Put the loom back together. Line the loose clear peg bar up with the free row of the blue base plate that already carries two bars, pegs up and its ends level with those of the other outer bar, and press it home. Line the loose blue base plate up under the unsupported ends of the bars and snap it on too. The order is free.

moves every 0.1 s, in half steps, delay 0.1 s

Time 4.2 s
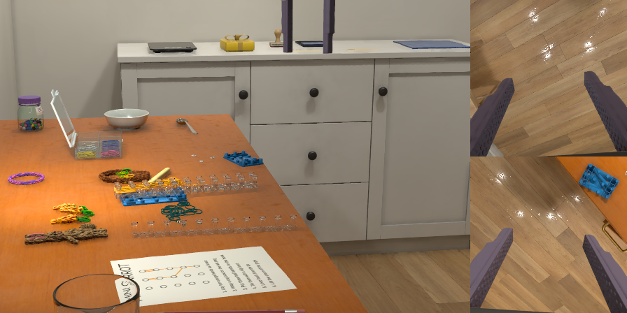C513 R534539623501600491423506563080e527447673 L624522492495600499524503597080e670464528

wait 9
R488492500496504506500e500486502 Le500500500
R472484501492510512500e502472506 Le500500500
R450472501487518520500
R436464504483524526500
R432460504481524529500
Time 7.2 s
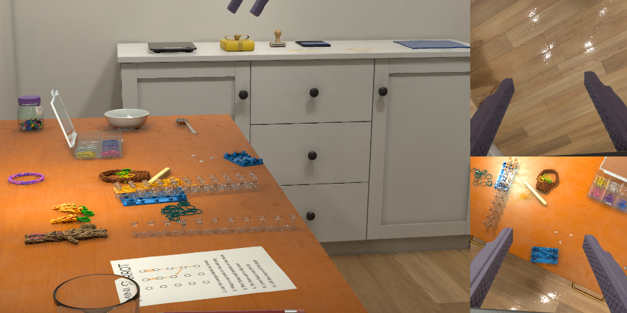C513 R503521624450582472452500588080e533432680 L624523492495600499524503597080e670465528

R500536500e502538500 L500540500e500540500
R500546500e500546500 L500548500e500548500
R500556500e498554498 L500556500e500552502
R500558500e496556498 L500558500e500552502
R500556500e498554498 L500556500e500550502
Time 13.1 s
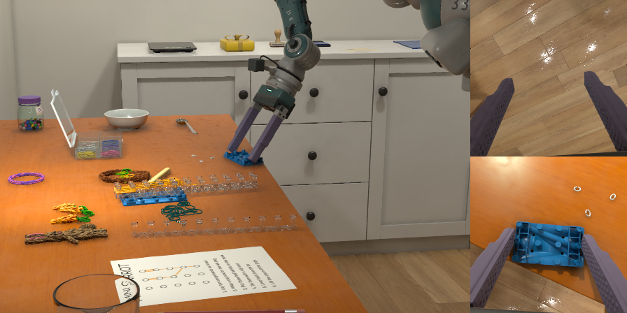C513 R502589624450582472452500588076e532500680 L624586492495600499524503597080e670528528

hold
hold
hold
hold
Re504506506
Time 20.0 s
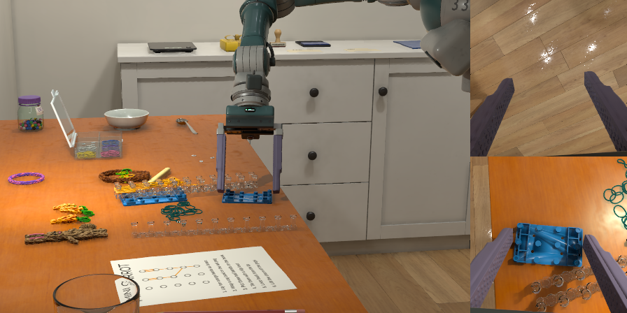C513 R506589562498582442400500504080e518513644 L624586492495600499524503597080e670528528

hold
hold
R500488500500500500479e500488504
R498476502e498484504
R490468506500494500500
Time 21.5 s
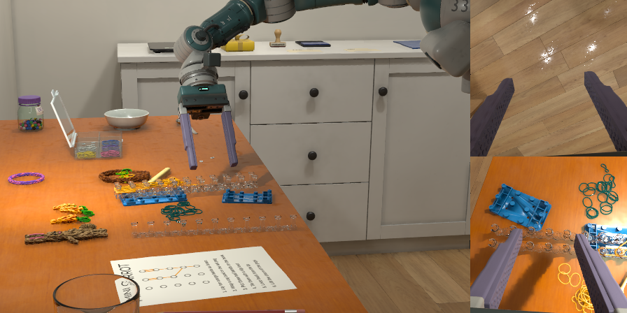C513 R491582573518578441404500471059e518516645 L624586492495600499524503597080e670529528

R498506500
hold
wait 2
R500502500
R500508500
R500512500
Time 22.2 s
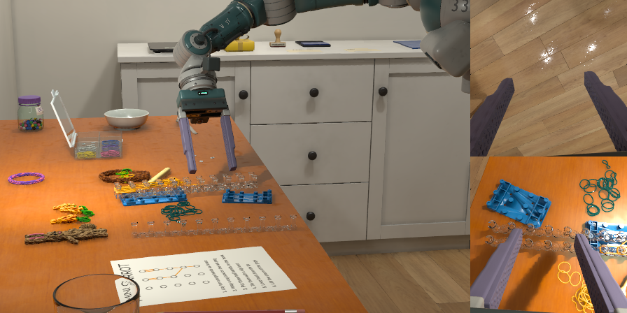C513 R491584573518579441404500471059e518517644 L624586492495600499524503597080e670529528

R500514500
R500512500
R500510500
R500506500
hold
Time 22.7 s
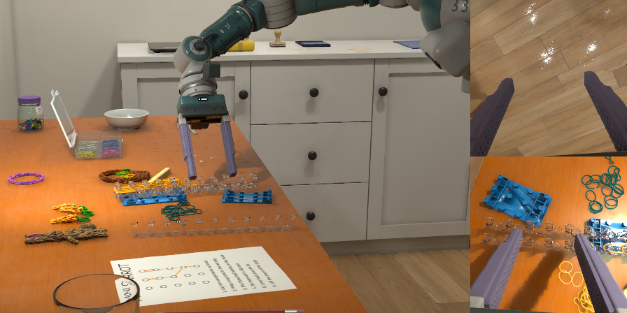C513 R491586573518579441404500471059e519518643 L624586492495600499524503597080e670529528

hold
R500500500500498500487
hold
hold
hold
hold
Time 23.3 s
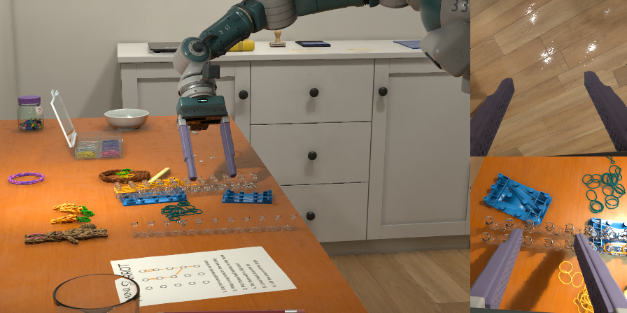C513 R491587573518578441404500470057e519519642 L624586492495600499524503597080e670529528

hold
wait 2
R498494500502500494500
R498486498504502490500
R508488494504510490500
R520496489502520496500
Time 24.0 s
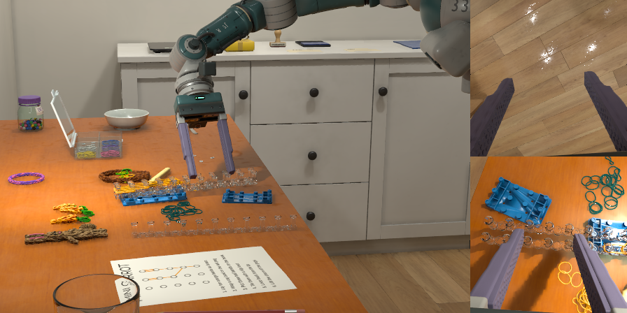C513 R491585573521579442404504471056e519518641 L624586492495600499524503597080e670529528

R528502485500526500500
R532500483500530500500
R529500481500528498500
R528498483498526498500
R520500485500522498500
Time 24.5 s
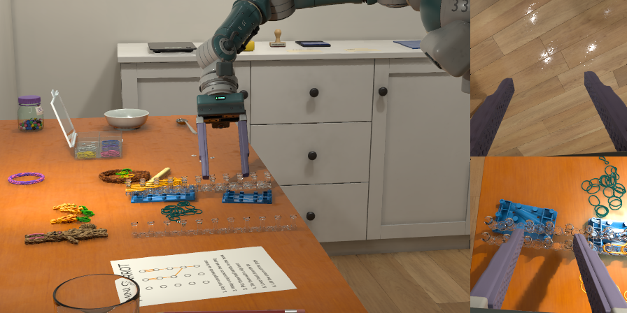C513 R497585569507579439400504493056e519514648 L624586492495600499524503597080e670529528

R518500488500518498500
R512500492500510498500
R508502498
hold
hold
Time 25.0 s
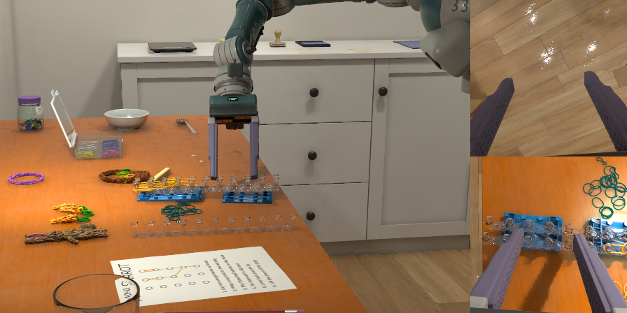C513 R500585567501578438400504503056e518512649 L624586492495600499524503597080e670529528

hold
R502502500
R502504500e500494496
R502506500500500500500
R504508500
R504508500
R504506500502500498500
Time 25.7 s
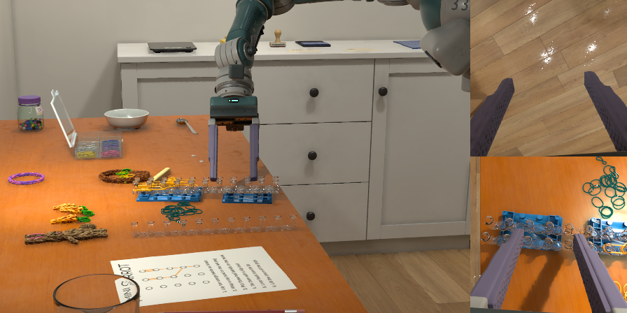C513 R500586567500578438400503503056e518512649 L624586492495600499524503597080e670528528

hold
hold
hold
R504502500500500496500
R504498500500500494500
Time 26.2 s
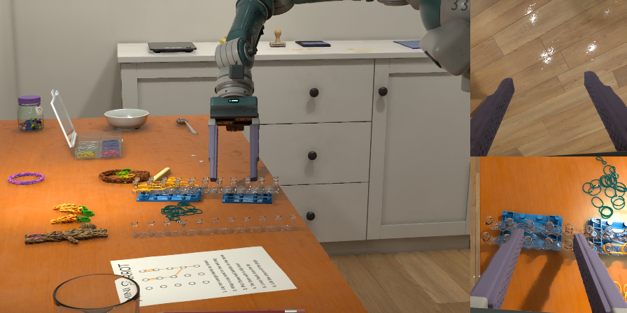C513 R500586567500578438400503503056e518512649 L623586492495600499524503597080e670528528

hold
R504498500
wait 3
R504502500
R504506500500500500500
R506508500
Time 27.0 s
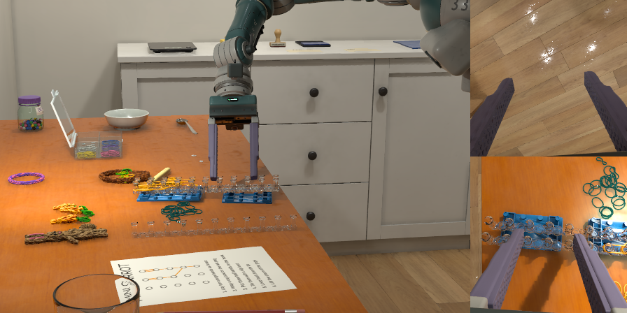C513 R500585567501578438400504503056e518512649 L623586492495600499524503597080e670528528

hold
R506504502502500498500
hold
hold
hold
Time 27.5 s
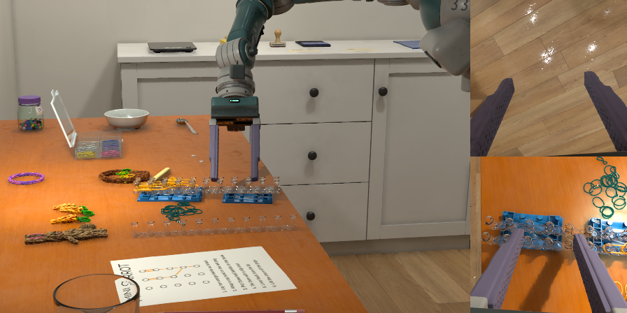C513 R500586567500578438400503504056e518511649 L623586492495600499524503597080e670528528

R502500502500500496500
R502496500500500494500
hold
hold
R502500500500500496500
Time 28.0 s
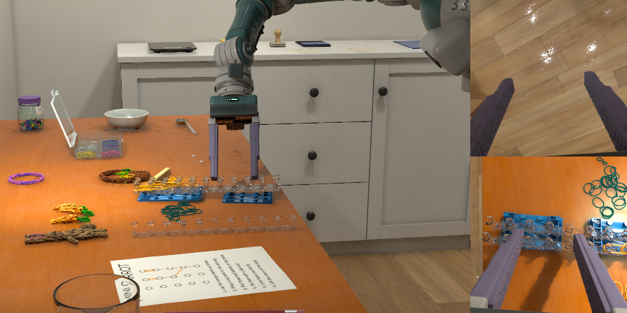C513 R500585567501578438400504504056e518512649 L623586492495600499524503597080e670528528

hold
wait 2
R504502500
R504504502500500498500
R506508502502500500500
R506510500502500502500
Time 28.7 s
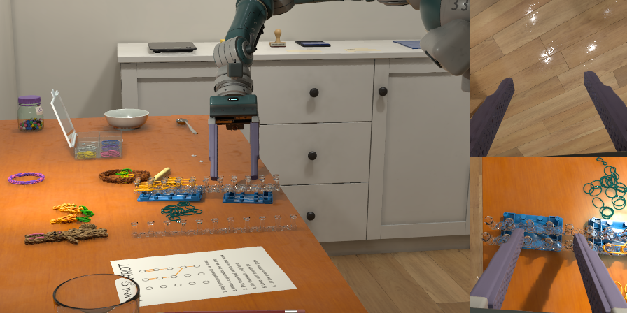C513 R500585567501578438400504503056e518512649 L623586492495600499524503597080e670528528

hold
hold
hold
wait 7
R504502502500500496500
R504498502
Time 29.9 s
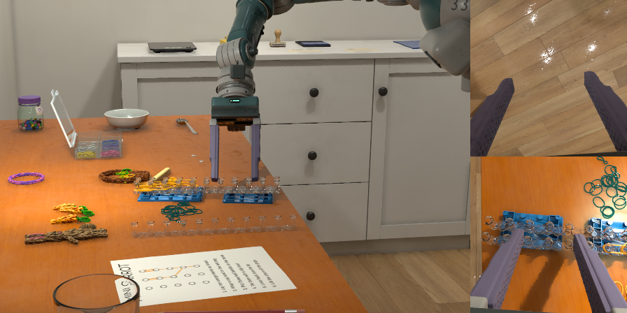C513 R500586567500578438400503504056e518512649 L623586492495600499524503597080e670528528

hold
hold
hold
hold
hold
hold
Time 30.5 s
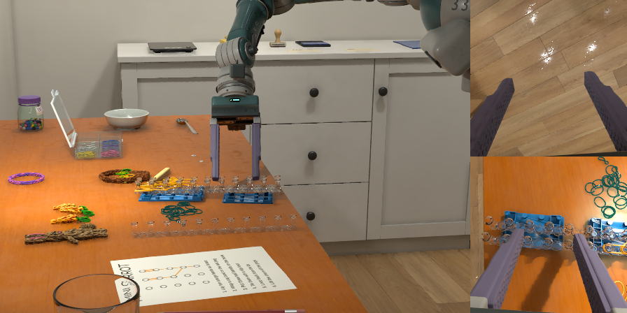C513 R500585567501578438400504503056e518512649 L624586492495600499524503597080e670528528

hold
hold
hold
hold
hold
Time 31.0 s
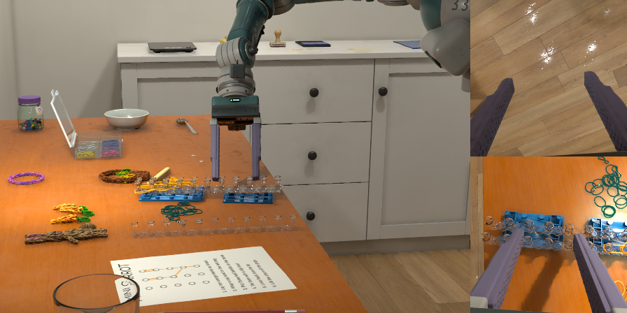C513 R500586567501578438400504504056e518511649 L624586492495600499524503597080e670528528

hold
hold
R500500498
hold
hold
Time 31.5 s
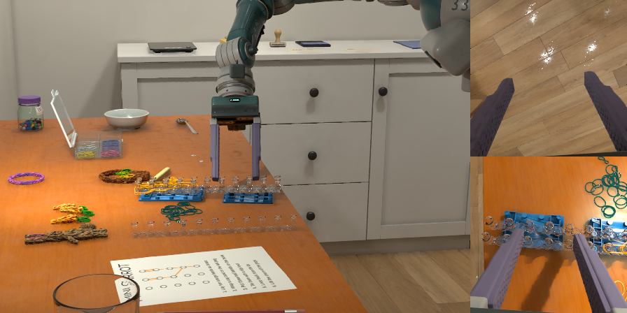C513 R500586567501578438400504504056e518512649 L624586492495600499524503597080e670528528

hold
hold
hold
hold
R500502500
hold
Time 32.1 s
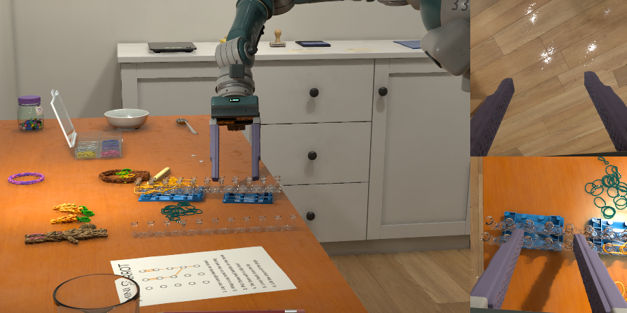C513 R500586567501578438400504504056e518512649 L624586492495600499524503597080e670528528

hold
R500500500
hold
R502500500
hold
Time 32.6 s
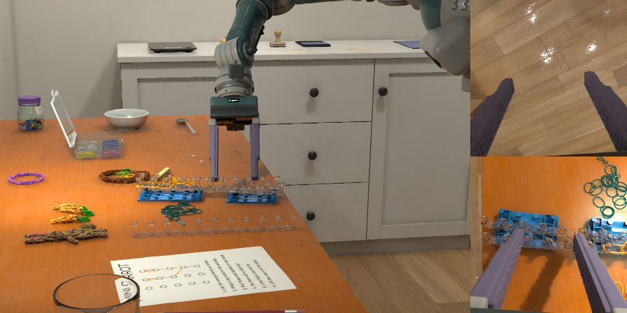C513 R500586567501578438400504504056e518512649 L624586492495600499524503597080e670528528

hold
hold
hold
hold
hold
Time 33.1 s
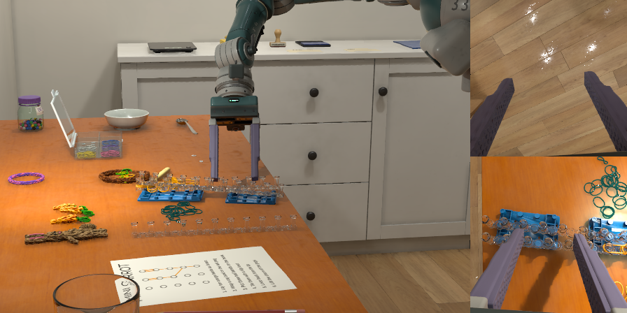C513 R500586567501578438400504504056e518512649 L624586492495600499524503597080e670528528

hold
hold
hold
hold
hold
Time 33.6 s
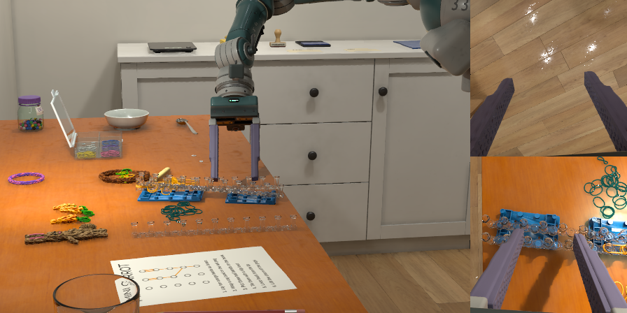C513 R500586567501578438400504504056e518512649 L624586492495600499524503597080e670528528

hold
hold
hold
hold
hold
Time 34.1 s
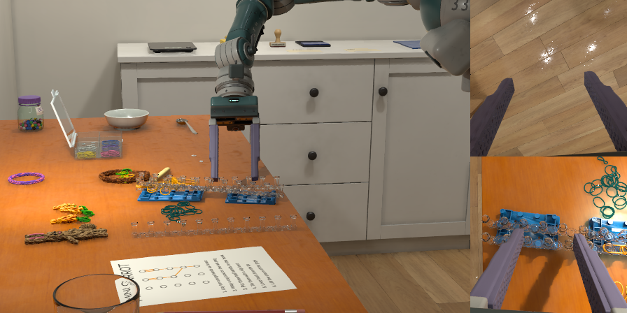C513 R500586567501578438400504504056e518512649 L624586492495600499524503597080e670528528

hold
hold
hold
hold
hold
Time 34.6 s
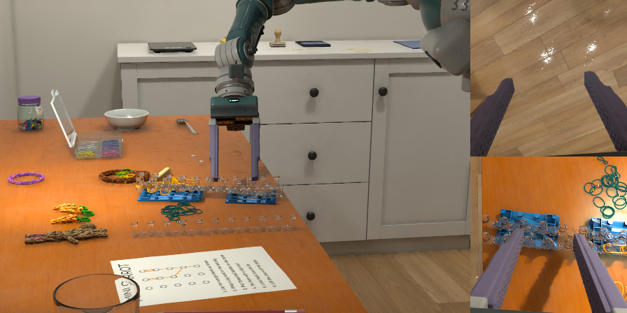C513 R500586567501578438400504504056e518512649 L624586492495600499524503597080e670528528

hold
hold
hold
hold
hold
hold
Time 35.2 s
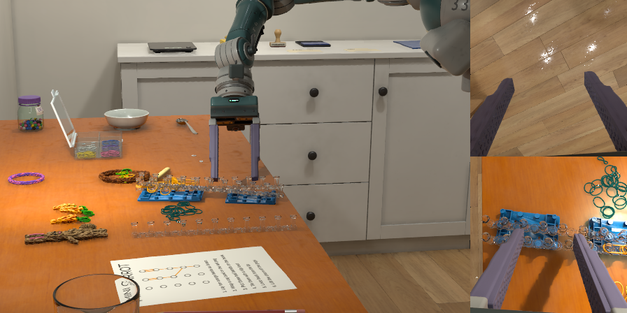C513 R500586567501578438400504504056e518512649 L624586492495600499524503597080e670528528

hold
R506500498500504498500
R512500498500506496500
R512500498500506496500
hold
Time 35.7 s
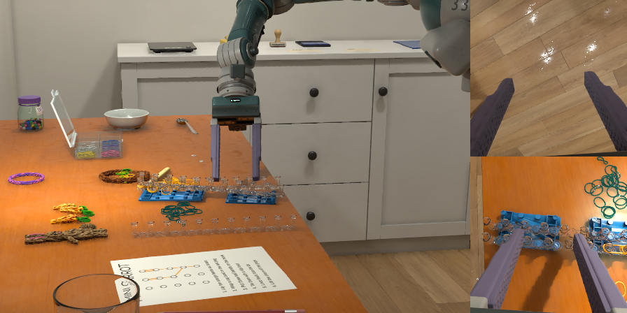C513 R501586566500578438400504506056e518511649 L623586492495600499524503597080e670528528

hold
hold
hold
hold
hold
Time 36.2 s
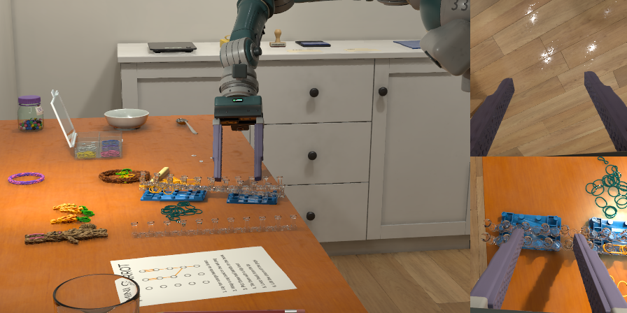C513 R501585566499578438400504507056e518511649 L623586492495600499524503597080e670528528

hold
hold
hold
hold
hold
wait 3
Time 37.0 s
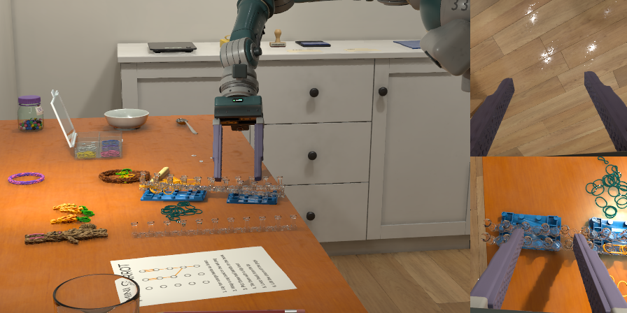C513 R501585566499578438400504507056e518511649 L623586492495600499524503597080e670528528

hold
hold
R506502502
R508502502
hold
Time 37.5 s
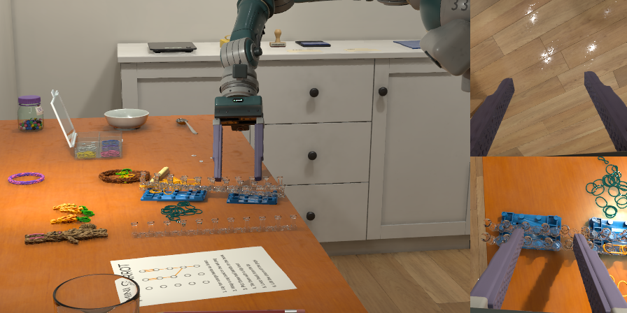C513 R501586566499578438400504507056e518511649 L623586492495600499524503597080e670528528

hold
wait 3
R506502500
hold
R506502498
hold
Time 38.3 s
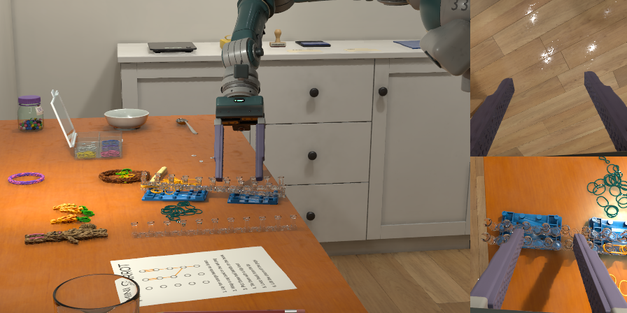C513 R502586566499578438400504507056e518511649 L623586492495600499524503597080e670528528

hold
hold
hold
R506500500
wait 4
R506502500
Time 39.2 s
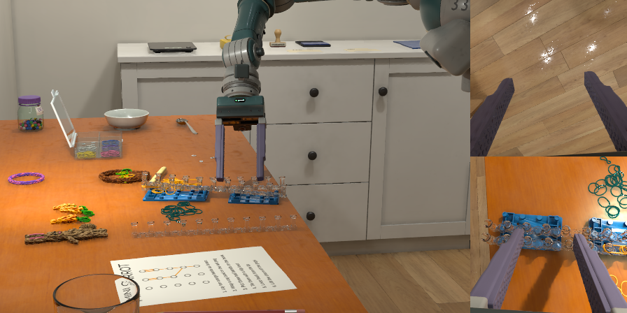C513 R502585566499578438400505507056e518511649 L623586492495600499524503597080e670528528

R508502500
hold
hold
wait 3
R506502502500498498500
R508502502
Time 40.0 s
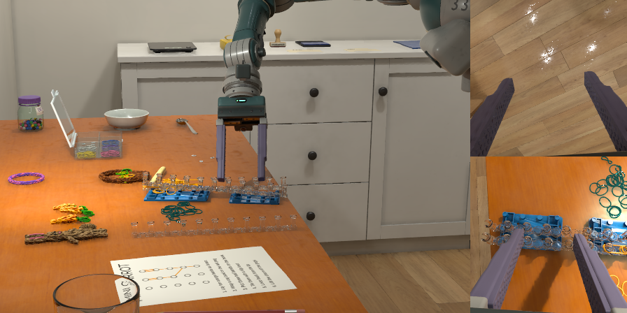C513 R503586566499578438400504507056e518511649 L623586492495600499524503597080e670528528

hold
hold
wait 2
R506500498
hold
hold
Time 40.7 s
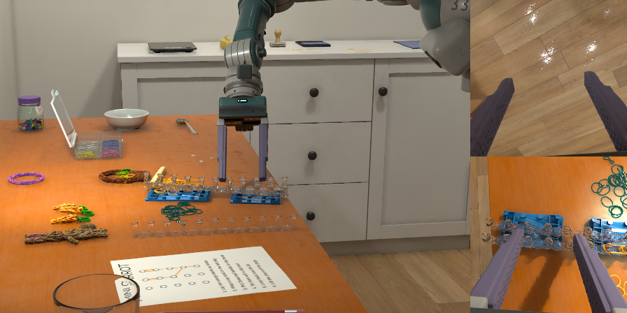C513 R503586566499578438400504506056e518511649 L623586492495600499524503597080e670528528

hold
hold
hold
R506500498
hold
R506500498
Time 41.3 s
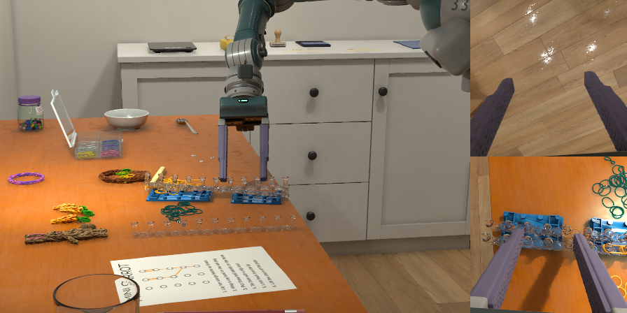C513 R504586566500578438400504506056e518510649 L623586492495600499524503597080e670528528

hold
hold
R504500500
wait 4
R504502500500498498500
hold
hold
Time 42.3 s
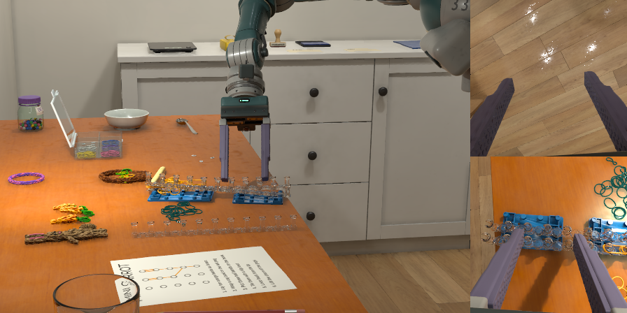C513 R504586566500578438400505506056e518510649 L623586492495600499524503597080e670528528

hold
R506502500502502498500
R508504498502506500500
hold
hold
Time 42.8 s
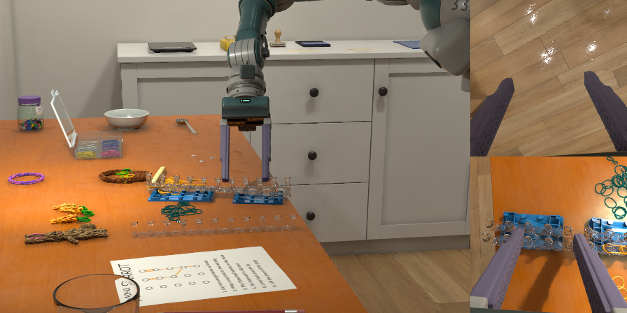C513 R505586566499579438400504507056e518510649 L623586492495600499524503597080e670528528

R502502500500500498500
hold
hold
hold
hold
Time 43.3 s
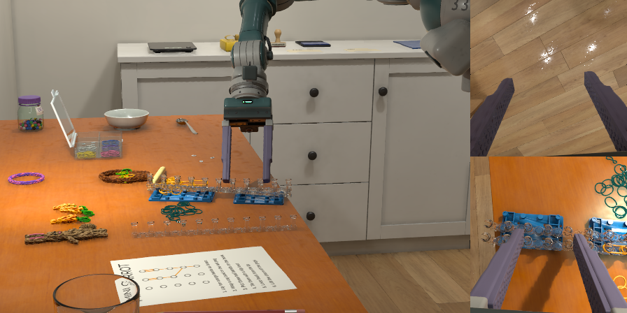C513 R505586566498579438400503508056e518510649 L624586492495600499524503597080e670528528

hold
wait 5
R504500502500498498500
R504500502500496498500
hold
hold
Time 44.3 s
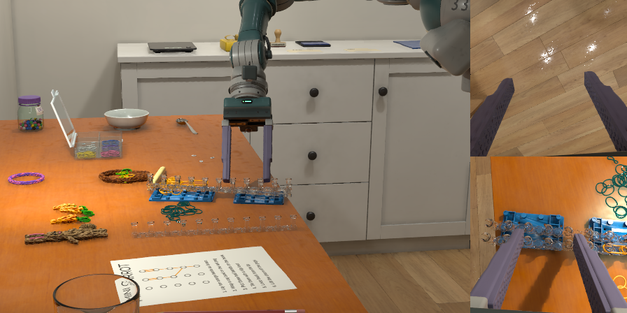C513 R505586566499579438400503507056e518510649 L623586492495600499524503597080e670528528

R502500498
hold
hold
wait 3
R504502500
R504504500500498500500
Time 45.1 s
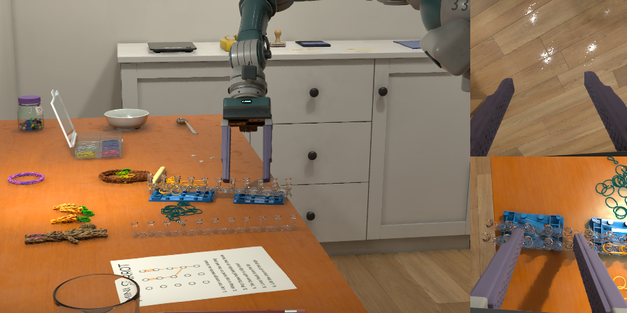C513 R505586566499579438400503506056e518510649 L624586492495600499524503597080e670528528

hold
hold
hold
R500502500500500500500
R496502500
R488502502
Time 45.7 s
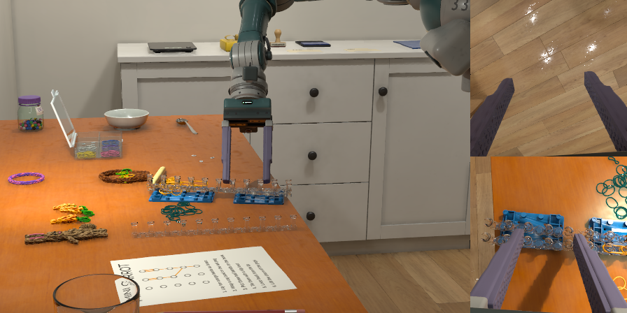C513 R505586566498579438400502506056e518510649 L624586492495600499524503597080e670528528

R484502502
R486502502
R490502502
hold
hold
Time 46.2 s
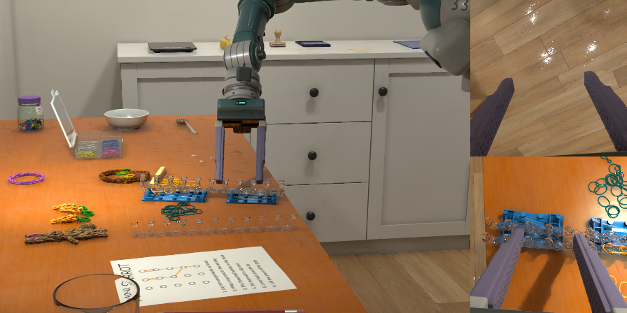C513 R502587566498579438400502506056e518511649 L623586492495600499524503597080e670528528

hold
hold
hold
hold
hold
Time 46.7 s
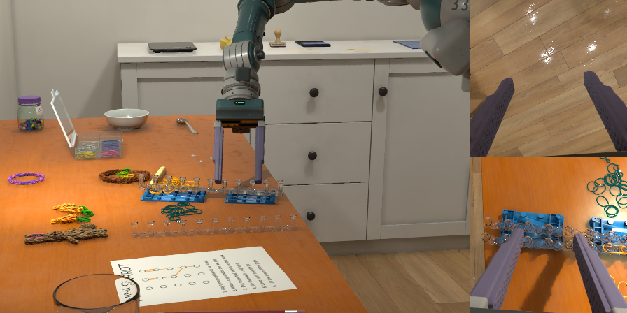C513 R501587566498579438400502506056e518511649 L624586492495600499524503597080e670528528

hold
hold
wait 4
R500502500502500498500
R502506500
R502508500
